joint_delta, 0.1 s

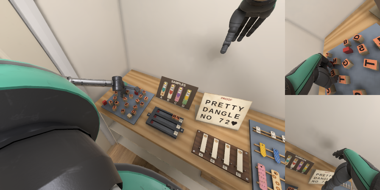R joints 110 11 -85 77 -109 86 -115, 553 52 1225, 0 0 -100, 100 0 0, 96, tips 15 -12 123, 21 106 124, 4 106 125, -13 107 122, -28 104 102. L joints 5 79 -35 108 23 -61 74, 398 475 838, -11 20 -97, -86 -50 0, 9, tips 15 -29 124, 16 -64 125, 6 -43 72, -10 -40 64, -21 -39 57. Torso joints 334. Base. Head 37 46. Camera 83 49 1389, 52 42 -74, 60 -80 -3

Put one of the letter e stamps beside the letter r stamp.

L500517506514514496501491t501487496i502513496m500500497r500500497l500500498 B500500500
